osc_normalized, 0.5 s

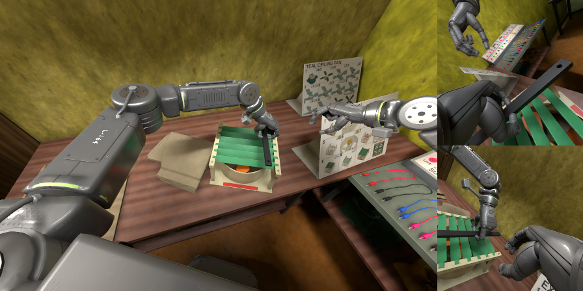R 557 -196 1090, 13 31 -94, 68 66 31, 25, tips 13 20 104, 20 58 105, 6 58 105, -9 34 55, -18 33 50. L 561 -52 994, -1 0 -100, -15 99 0, 8, tips 15 -24 90, 15 -52 92, 6 -38 54, -8 -35 49, -18 -35 43. Base. Head 14 49. Camera 131 18 1413, 64 16 -75, 25 -97 0

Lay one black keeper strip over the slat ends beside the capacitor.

[0.000, -0.001, 0.000, 0.000, 0.000, 0.000, 0.36, 0.000, 0.000, 0.000, 0.000, 0.000, 0.000, 0.000, 0.000, 0.000, 0.000, 0.000, 0.000, 0.000, 0.000, 0.000, 0.068, -0.199, -0.229, -0.001, -0.007, -0.058, 1.00, 0.000, 0.000, 0.000, 0.000, 0.000, 0.000, 0.000, 0.000, 0.000, 0.000, 0.000, 0.000, 0.000, 0.000, 0.000, 0.000, 0.000, 0.000, 0.000, 0.000]
